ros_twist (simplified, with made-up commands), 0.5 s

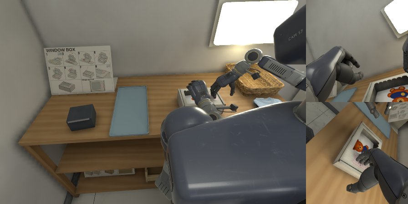R 502 -120 874, 4 -15 -99, 5 99 -15, 75, tips 15 1 125, 20 92 125, 4 92 125, -12 93 121, -27 93 108. L 466 61 960, 86 3 -51, -49 -16 -85, 5, tips 15 -32 125, 15 -61 125, 7 -44 74, -10 -41 65, -22 -39 59. Base. Camera -138 299 1400, 76 -3 -65, -6 -100 -2

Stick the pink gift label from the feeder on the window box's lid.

right_twist: {linear: {x: -0.001, y: -0.042, z: 0.084}, angular: {x: 0.16, y: 0.01, z: -0.09}}
right_gripper: {position: 0.076}
right_thumb: {thumb_x: 0.000, thumb_y: 0.000, thumb_z: 0.000}
right_index: {index_x: 0.000, index_y: 0.000, index_z: 0.000}
right_middle: {middle_x: 0.001, middle_y: 0.002, middle_z: 0.001}
right_ring: {ring_x: 0.000, ring_y: 0.000, ring_z: 0.000}
right_little: {little_x: 0.000, little_y: 0.000, little_z: 0.000}
left_twist: {linear: {x: 0.000, y: 0.001, z: 0.000}, angular: {x: 0.00, y: 0.00, z: -0.01}}
left_gripper: {position: 0.006}
left_thumb: {thumb_x: 0.000, thumb_y: 0.000, thumb_z: 0.000}
left_index: {index_x: 0.000, index_y: 0.000, index_z: 0.000}
left_middle: {middle_x: 0.000, middle_y: 0.000, middle_z: 0.000}
left_ring: {ring_x: 0.000, ring_y: 0.000, ring_z: 0.000}
left_little: {little_x: 0.000, little_y: 0.000, little_z: 0.000}
cmd_vel: {linear: {x: 0.000, y: 0.000}, angular: {z: 0.000}}
